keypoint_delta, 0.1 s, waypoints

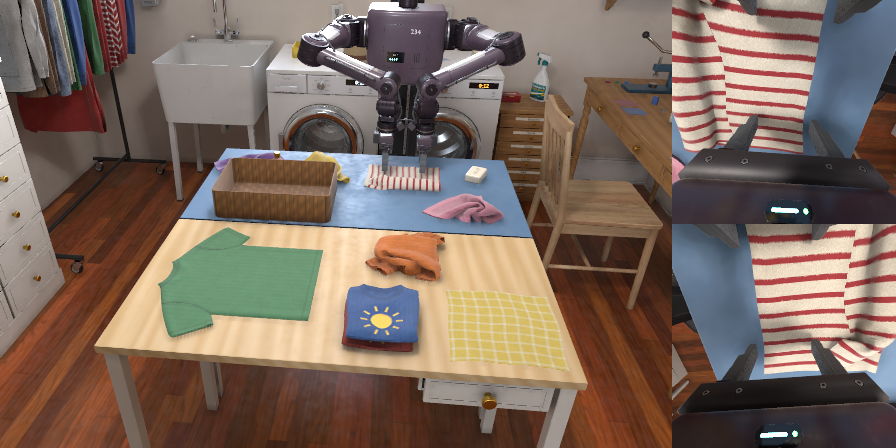R 179 841 1831, 0 100 -1, -9 -1 -100, 77. L 310 842 1817, 1 100 -1, 10 1 99, 74. Base. Camera 870, 0 51 86, 100 0 0

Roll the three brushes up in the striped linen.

R498505505500499496501499505 L502505507498500493499498502 B501501500
